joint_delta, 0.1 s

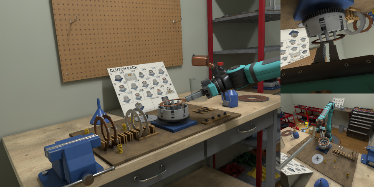R joints -4 -17 123 75 35 -87, 630 158 131, 71 60 -37, -64 77 1, 11. Camera 3 968 361, 75 -64 -19, -66 -75 -8

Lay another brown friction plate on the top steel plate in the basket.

R499503513524495470489
